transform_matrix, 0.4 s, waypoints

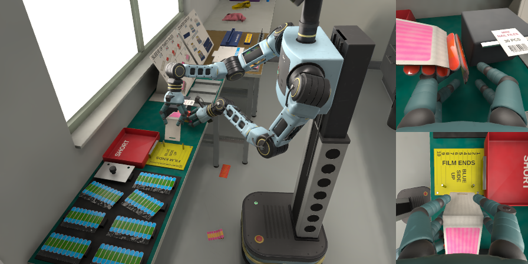R 559 1 911, 6 39 -92, 99 -16 0, 38, tips 18 -27 131, 19 27 131, -19 40 131, -19 -35 131. L 503 -129 831, 76 -30 -58, -36 -93 0, 29, tips 19 34 131, 19 -11 131, -19 -11 131, -19 34 131. Base. Camera 335 1083 1675, 9 -79 -60, -100 -8 -3
right matrix: 0.148 0.987 0.062 0.559 0.908 -0.161 0.387 0.001 0.392 -0.001 -0.920 0.911; gripper: 0.038; thumb: 0.018 -0.027 0.131; index: 0.019 0.027 0.131; middle: -0.019 0.040 0.131; ring: -0.019 -0.035 0.131
left matrix: 0.536 -0.363 0.762 0.503 -0.210 -0.932 -0.296 -0.129 0.818 -0.001 -0.576 0.831; gripper: 0.029; thumb: 0.019 0.034 0.131; index: 0.019 -0.011 0.131; middle: -0.019 -0.011 0.131; ring: -0.019 0.034 0.131
base: 0.000 0.000 0.000

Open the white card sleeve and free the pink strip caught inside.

right matrix: 0.159 0.986 0.051 0.557 0.939 -0.167 0.299 -0.009 0.304 0.000 -0.953 0.931; gripper: 0.039; middle: -0.019 0.032 0.131; ring: -0.019 -0.027 0.131
left middle: -0.019 -0.011 0.132
